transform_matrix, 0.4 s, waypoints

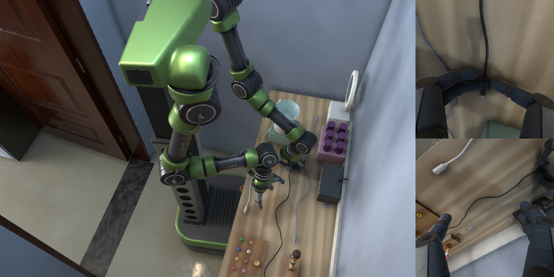R 307 -200 955, 29 6 -96, 52 83 21, 122, tips 0 -70 146, 12 69 147, -12 69 147. L 396 6 820, 14 -2 -99, -98 13 -14, 21, tips 0 18 127, 12 -19 131, -12 -19 131. Base. Camera 282 -830 2318, -17 53 -83, 98 16 -10
right matrix: -0.804 0.522 0.286 0.307 0.559 0.827 0.061 -0.200 -0.205 0.209 -0.956 0.955; gripper: 0.122; thumb: 0.000 -0.070 0.146; index: 0.012 0.069 0.147; middle: -0.012 0.069 0.147
left matrix: -0.135 -0.981 0.136 0.396 -0.991 0.134 -0.015 0.006 -0.003 -0.137 -0.991 0.820; gripper: 0.021; thumb: 0.000 0.018 0.127; index: 0.012 -0.019 0.131; middle: -0.012 -0.019 0.131
base: 0.000 0.000 0.000

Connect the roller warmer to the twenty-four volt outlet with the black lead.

right matrix: -0.806 0.519 0.285 0.306 0.556 0.829 0.064 -0.200 -0.203 0.210 -0.956 0.955; middle: -0.012 0.068 0.147
left matrix: -0.133 -0.981 0.143 0.396 -0.991 0.132 -0.018 0.007 -0.001 -0.144 -0.990 0.812; gripper: 0.025; thumb: 0.000 0.022 0.131; index: 0.012 -0.020 0.131; middle: -0.012 -0.020 0.131
